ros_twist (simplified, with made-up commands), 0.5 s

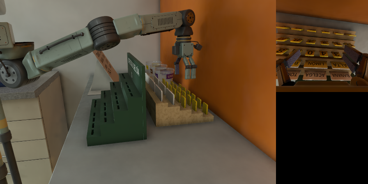R 860 -194 145, -2 -5 -100, -24 -97 6, 120. Base. Camera 268 -890 359, 44 85 -30, 88 -47 -4

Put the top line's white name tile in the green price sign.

twist: {linear: {x: 0.036, y: 0.011, z: -0.063}, angular: {x: 0.06, y: -0.15, z: -0.18}}
gripper: {position: 0.120}
cmd_vel: {linear: {x: 0.000, y: 0.000}, angular: {z: 0.000}}
